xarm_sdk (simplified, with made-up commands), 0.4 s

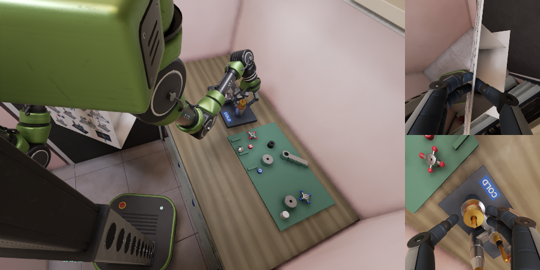R 527 -553 970, -1 3 -100, 21 98 3, 49, tips 0 -33 145, 12 33 147, -12 33 147. L 406 223 1072, -4 29 -96, 94 -32 -13, 0, tips 0 7 144, 12 -6 146, -12 -7 146. Base. Camera -175 -321 1671, 56 -4 -82, 5 -100 8
right.set_servo_cartesian([526.8, -552.7, 970.3, 178.5, -1.1, 168.1])
right.set_gripper_position(332)
right.move_thumb(0.0, -33.4, 145.1)
right.move_index(11.5, 33.3, 147.0)
right.move_middle(-11.5, 32.6, 146.5)
left.set_servo_cartesian([405.7, 223.0, 1072.0, -172.1, -14.8, 68.9])
left.set_gripper_position(0)
left.move_thumb(0.0, 7.3, 144.5)
left.move_index(11.5, -6.1, 145.6)
left.move_middle(-11.5, -6.8, 145.8)
base.move(0.0, 0.0, 0.0)

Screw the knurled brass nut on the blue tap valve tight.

right.set_servo_cartesian([530.3, -533.7, 971.8, 179.2, -0.7, 168.1])
right.set_gripper_position(490)
right.move_thumb(0.0, -45.6, 145.2)
right.move_index(11.5, 44.3, 146.4)
right.move_middle(-11.5, 44.4, 146.7)
left.set_servo_cartesian([405.6, 222.6, 1073.2, -172.2, -14.8, 68.9])
left.move_thumb(0.0, -17.3, 129.9)
left.move_index(11.5, 17.9, 131.7)
left.move_middle(-11.5, 16.6, 132.4)
